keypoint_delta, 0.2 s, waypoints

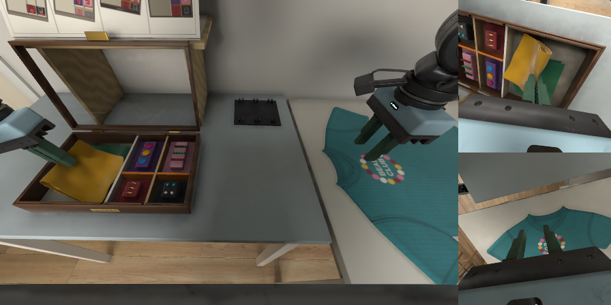R 296 276 233, -1 100 1, 1 -1 100, 36. L -364 307 218, 29 96 -1, -96 29 0, 3. Base. Head 0 52. Camera 390, 0 78 62, 100 0 0

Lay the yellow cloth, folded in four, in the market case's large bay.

R500500500 L470522500526492500516492500 B500500500 E500500
